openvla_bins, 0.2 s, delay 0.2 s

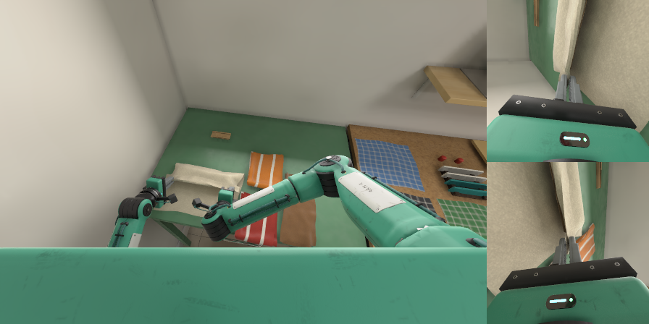R -48 116 749, 15 -34 93, 11 -93 -36, 7. L -304 77 775, 15 -34 93, -10 93 35, 6. Base. Head 0 55. Camera 1504, 0 -57 -82

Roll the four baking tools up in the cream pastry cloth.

128 128 128 128 128 128 58 128 128 128 128 128 128 60 128 128 128 128 128
